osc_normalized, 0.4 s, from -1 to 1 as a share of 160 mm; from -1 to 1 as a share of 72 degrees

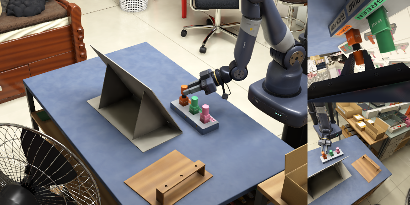R 436 -187 99, 71 -56 -43, 63 78 1, 25. Base. Camera 1508 997 1150, -50 -65 -57, -79 61 -1

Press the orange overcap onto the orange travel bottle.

[-0.004, -0.001, -0.066, -0.006, 0.004, 0.000, 1.00, 0.000, 0.000, 0.000]
